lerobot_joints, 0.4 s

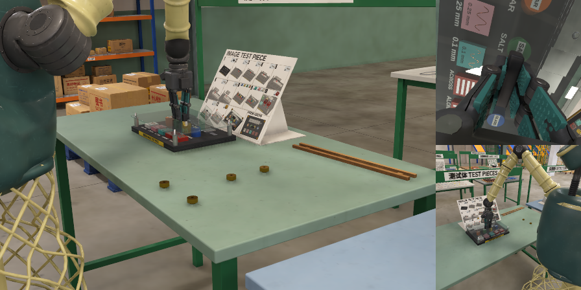R joints 136 10 12 116 -37 -27 -22, 659 -181 79, 0 0 -100, 85 -52 0, 16. Torso joints 681. Base. Camera -847 -1113 466, 85 45 -27, 46 -89 -3
{"j1.pos": 136.5, "j2.pos": 10.5, "j3.pos": 12.3, "j4.pos": 116.0, "j5.pos": -37.3, "j6.pos": -26.5, "j7.pos": -22.3, "grip.pos": 14, "t1.pos": 680.7, "forward.pos": 0.0, "left.pos": 0.0, "turn_left.pos": 0.0}

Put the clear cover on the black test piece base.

{"j1.pos": 136.5, "j2.pos": 10.4, "j3.pos": 12.2, "j4.pos": 116.1, "j5.pos": -37.3, "j6.pos": -26.4, "j7.pos": -22.2, "grip.pos": 32, "t1.pos": 680.7, "forward.pos": 0.2, "left.pos": 0.0, "turn_left.pos": 0.0}
